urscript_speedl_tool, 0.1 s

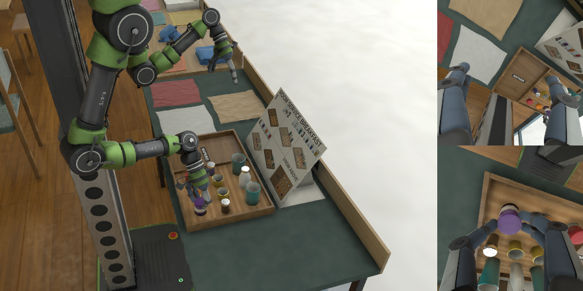R -76 1053 977, 0 100 0, -62 0 78, 34, tips 0 -28 145, 12 22 147, -12 24 146. L 13 832 1492, 0 100 0, 68 0 -73, 126, tips 0 75 145, 12 -74 147, -12 -74 147. Base. Camera 1135, 0 63 77, 100 1 0

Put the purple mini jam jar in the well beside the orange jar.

speedl(in_tool([-0.005, 0.001, 0.021, 0.00, 0.00, 0.00]), a=5) # right
rq_move(217) # right
set_thumb([0.000, 0.000, 0.000]) # right
set_index([0.000, 0.000, 0.000]) # right
set_middle([0.000, 0.000, 0.000]) # right
speedl(in_tool([0.000, 0.000, 0.000, 0.00, 0.00, 0.00]), a=5) # left
rq_move(0) # left
set_thumb([0.000, 0.000, 0.000]) # left
set_index([0.000, 0.000, 0.000]) # left
set_middle([0.000, 0.000, 0.000]) # left
set_base([0.000, 0.000, 0.00])
